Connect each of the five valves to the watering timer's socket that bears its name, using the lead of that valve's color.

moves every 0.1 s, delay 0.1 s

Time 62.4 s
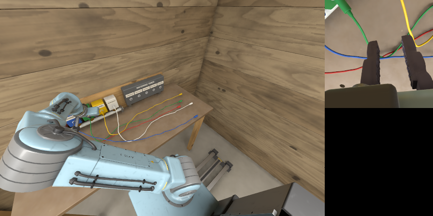C544 R394625359491590543598500520027e443555274

B500454499
B500463499
B500475500
B500488500
hold
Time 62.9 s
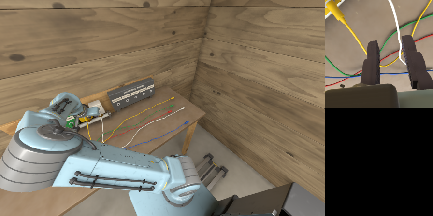C544 R394625359491590543598500520027e443555274

hold
hold
hold
hold
R507501504
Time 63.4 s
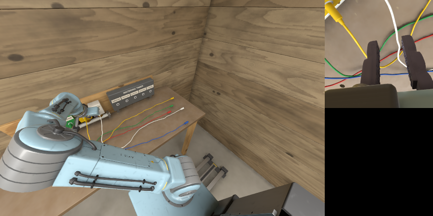C544 R394625359491590543598500520027e444555274

R516503509500501500500
R530505518500504500500
R541508524500508500500
R550509529500514500500
R554509530500518500500
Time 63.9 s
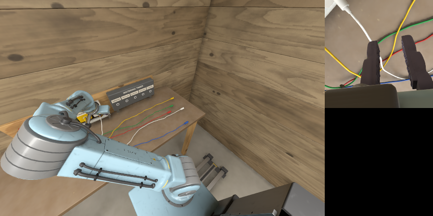C544 R409628368495590543599500511027e446552278

R554510530500520500500e496505516
R555509531500521500500e494507518
R555510531500521500500e494508523
R555509531500520500500
R556510531500520499500
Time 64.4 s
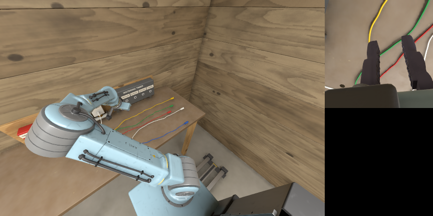C544 R439633384511590542596501473027e445554288

R555510531500520499500
R554510530500521500500
R555509530500521500500
R555509530500520500500
R554509530500520500500e502520543
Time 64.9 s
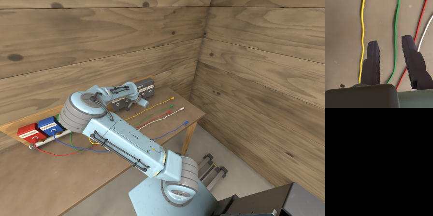C544 R469638401527590534579500439027e444560307

R553510529500520500500
R553510529500519499500
R553510529500516500500
R550512528500512500500
R540516522501507500500
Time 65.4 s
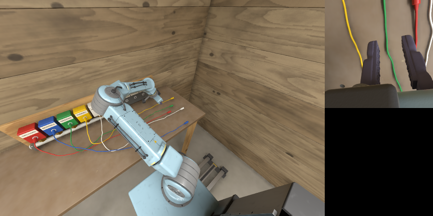C544 R498644417537590523554500416027e449570332

R529519517
R516517510
R507513504
R502507501
hold
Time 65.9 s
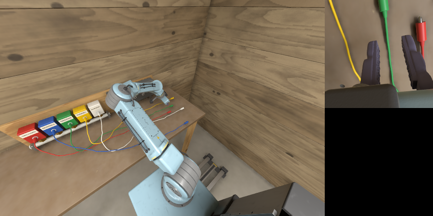C544 R509652423538590522551500414027e456576345

hold
hold
R504504503
R511509506500501500500
R519516511499503500500
R522522513499503500500
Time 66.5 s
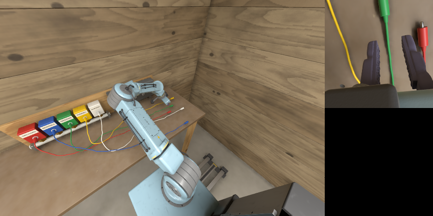C544 R512654425538590522550500413027e457577347

R518525511500502500500e509520520
R513522507
R507517504
R504512502
hold
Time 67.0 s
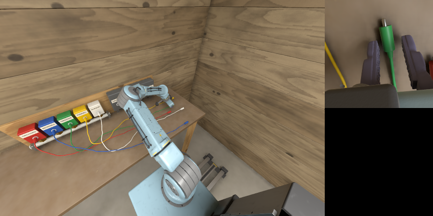C544 R520666430539590521547500412027e462586356

R500501500
R500501500500500500490
R500501500500500500490
R500501500500500500490
R500501500500500500482
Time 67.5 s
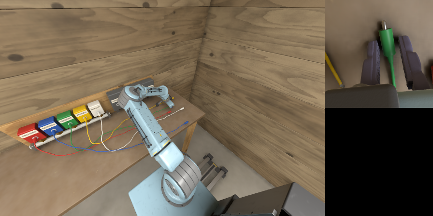C544 R520667430539590521547500412018e462587357

hold
hold
hold
hold
hold
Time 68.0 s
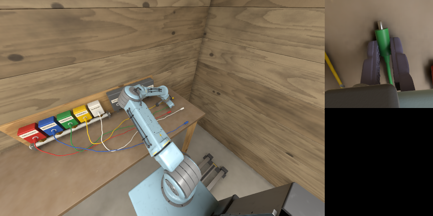C544 R521667430539590521547500412013e462587357

hold
R499493500
R496485499
R486475494500498500500
R474471488500494500500
R462476483500486500500
R454486480500478500500
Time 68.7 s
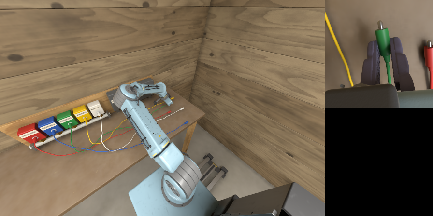C544 R514658427538590522551500414013e459579350

R450492480500473500500
R452493480500472500500
R453494481500472500500
R452494480500471500500e507470473
R453494480500472500500
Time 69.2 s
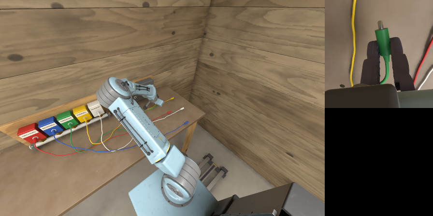C544 R489652417523590538585500447013e457561333

R453493480500472500500
R452493479500471500500
R452494479500471500500
R452494479500471500500
R452493479500471500500
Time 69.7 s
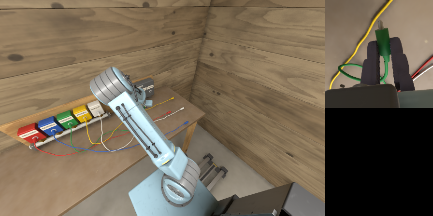C544 R463649406501590544600500499013e464548323

R453493479500472501500
R452493478500472501500
R452493478500475500500
R450494479500479500500
R456498487500487500500
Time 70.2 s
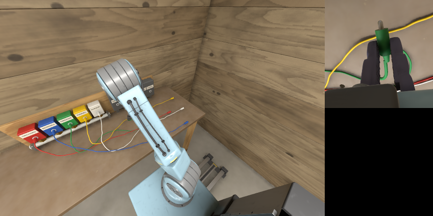C544 R436645394478589539587500549013e471542321

R465501496500495500500
R475502503500498501500
R487502506
R496501505
hold
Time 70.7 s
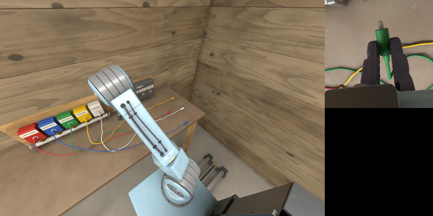C544 R420645392473589536580500560013e465546320

hold
hold
R501498506
R502495512499500499500
R501495515
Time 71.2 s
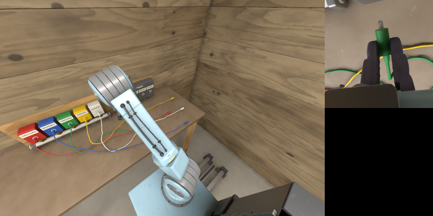C544 R419644393473589536580500560013e465546321

R499495515
R497497513
R496499509
R495500507
R494500507
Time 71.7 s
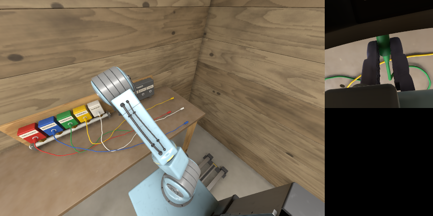C544 R419643400474590535580500560013e464549324

R494500509
R494500509
R495501508
hold
hold
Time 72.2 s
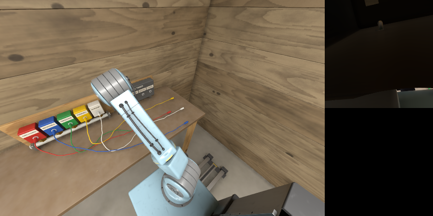C544 R417642402474590534580500560013e462551325

R498500503
R501500500
R501500499
hold
hold
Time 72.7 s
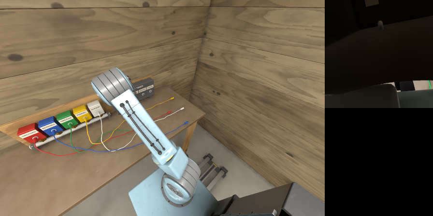C544 R418642401474590535580500560013e463550325

R500500499500501500514
R499499499
hold
hold
hold
hold
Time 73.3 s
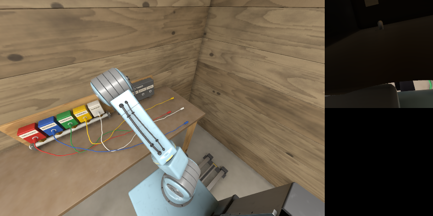C544 R417642401474590535581500559014e462550324

hold
hold
R503495498e500497494
R507489495500501500500
R517482492500504500500
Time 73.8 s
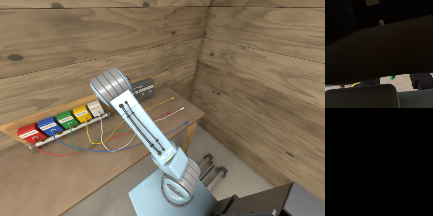C544 R418641401474590535581500559028e463549323

R529480492500509500500
R543487498500517500500
R553497505500524500500
R558504509500527500500
R559506510500528500500
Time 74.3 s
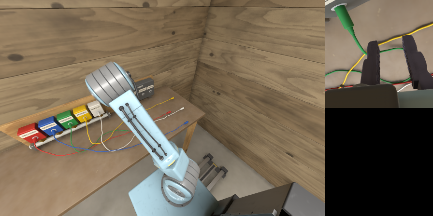C544 R436635399483590541592500538028e467542315

R558507510500528499500
R559507510500528499500
R559507510500528500500
R557507510500528500500
R557507510499528499500
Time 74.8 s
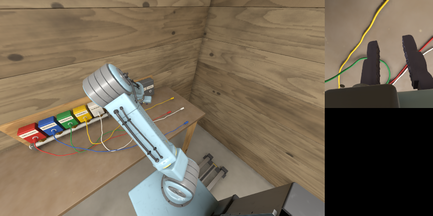C544 R468638404506590544599500487028e465544316

R558507509500528499500e487519518
R558507509500528500500e490520521
R557506508500528500500e493521525
R557506509500528500500
R556507508500526500500
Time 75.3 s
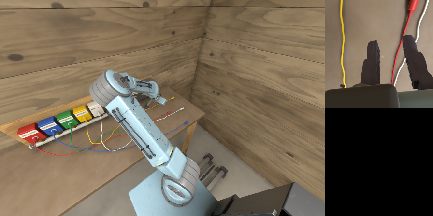C544 R499642409527590534578500438028e460554327

R556508508500522500500
R553509508500517500500
R543514507500510500500
R529518506
R516517504500501499500
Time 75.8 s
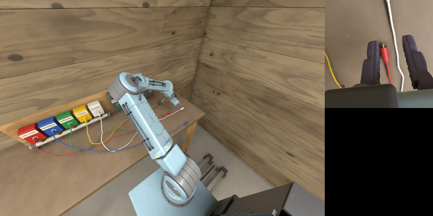C544 R527647413537590522551500414028e466563344

R507512502
R502506501
hold
hold
hold
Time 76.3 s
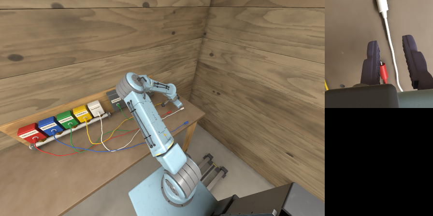C544 R532652414538590522550500413028e469565349

hold
R504504503500499500500
R510509506
R518516510500498500500
R521522513500497501500
R518523511
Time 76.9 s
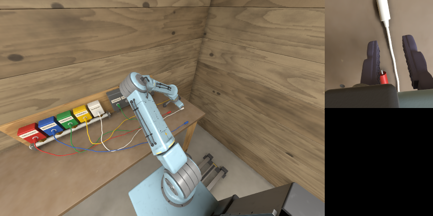C544 R536656417538590523552500414028e473567353

R512521507500499500500
R505516504
R503511502
R501506500
R500502500
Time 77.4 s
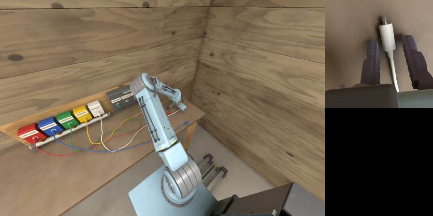C544 R542666421537590523553500415028e480571360

hold
R500500500500500500473
hold
hold
hold
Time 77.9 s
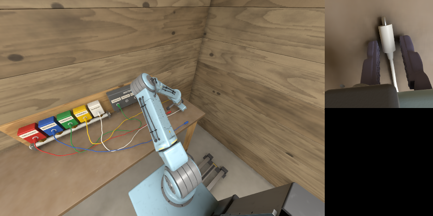C544 R542667421537590523554500416019e480572360

hold
hold
hold
hold
R500492500e496499497
R496483500500499500500
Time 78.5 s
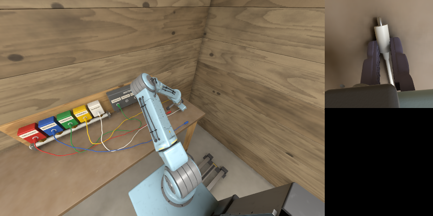C544 R542667421537590524554500416013e480572360

R483474498500496500500
R471470496500491500500
R459476495500482500500
R453486494500475500500
R452492494500472500500
